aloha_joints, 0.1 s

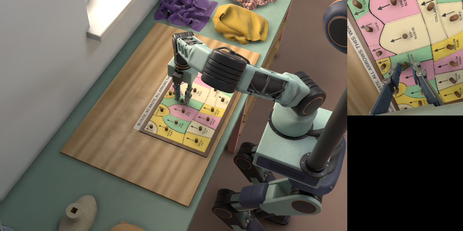R joints -53 52 -71 121 61 58 40, 435 -19 43, 0 0 -100, -100 7 0, 28. Torso joints 267. Base. Camera 62 887 1220, 25 -55 -80, -91 -42 0
[-0.919, 0.904, -1.248, 2.117, 1.073, 1.006, 0.706, 0.20, 0.267, 0.000, 0.000, 0.000]

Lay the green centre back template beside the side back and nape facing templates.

[-0.939, 0.883, -1.311, 2.096, 1.023, 1.058, 0.727, 0.20, 0.268, 0.000, 0.000, 0.000]
